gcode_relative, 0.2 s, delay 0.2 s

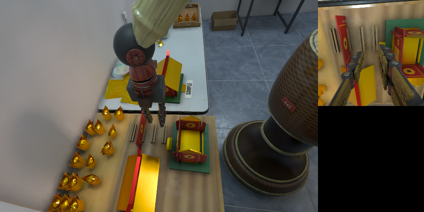R 695 -44 150, 0 1 -100, -93 36 1, 30. Base. Camera 691 246 605, -3 -59 -80, -96 23 -13

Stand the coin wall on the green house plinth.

G91 G1 X16.5 Y-12.6 Z-11.8 A0.1 B-0.1 C0.3 S30.0
